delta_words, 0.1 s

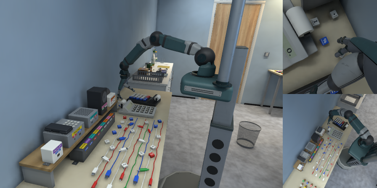R -88 482 1398, 60 80 8, -79 60 -11, 96, tips 26 -10 124, 26 139 102, 4 113 125. Base. Camera 1373, 2 32 95, 100 -5 0

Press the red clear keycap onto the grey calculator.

R left 6 near 5 cw 20t499500500i500500500m500500500
